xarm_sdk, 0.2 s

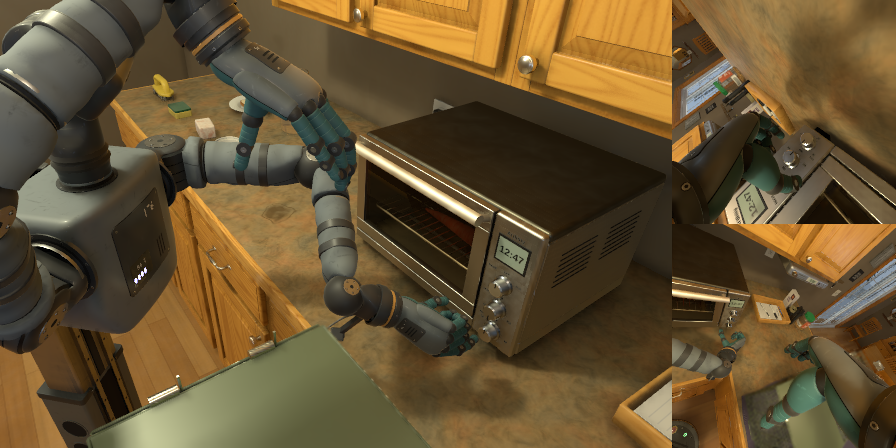R 376 -70 1386, 0 0 -100, 100 0 0, 96, tips 15 -12 123, 21 106 124, 4 106 125, -13 107 122, -28 104 102. L 605 98 1025, 63 75 -23, -66 66 36, 43, tips 15 -7 125, 15 -87 126, 6 -44 74, -10 -40 66, -21 -39 59. Camera 513 -531 1633, -15 81 -56, 98 19 0
right.set_servo_cartesian([376.4, -70.3, 1385.7, -180.0, 0.0, 90.0])
right.set_gripper_position(850)
right.move_thumb(14.9, -12.0, 123.1)
right.move_index(21.1, 105.6, 124.2)
right.move_middle(3.9, 106.3, 125.3)
right.move_ring(-12.6, 106.7, 121.6)
right.move_little(-28.2, 104.3, 102.2)
left.set_servo_cartesian([605.0, 97.8, 1024.8, 122.8, 64.8, 170.2])
left.set_gripper_position(382)
left.move_thumb(15.2, -7.2, 124.8)
left.move_index(15.0, -87.2, 125.8)
left.move_middle(5.9, -43.6, 74.2)
left.move_ring(-9.7, -40.2, 66.0)
left.move_little(-21.3, -39.2, 59.4)

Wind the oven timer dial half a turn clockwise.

right.set_servo_cartesian([376.6, -70.5, 1385.6, -180.0, 0.0, 89.9])
left.set_servo_cartesian([619.5, 95.6, 999.5, 107.6, 61.6, 154.1])
left.set_gripper_position(389)
left.move_thumb(15.2, -6.5, 124.8)
left.move_index(15.0, -87.8, 125.8)
left.move_middle(6.0, -43.6, 74.4)
left.move_ring(-9.8, -40.3, 66.1)
left.move_little(-21.0, -39.2, 58.8)
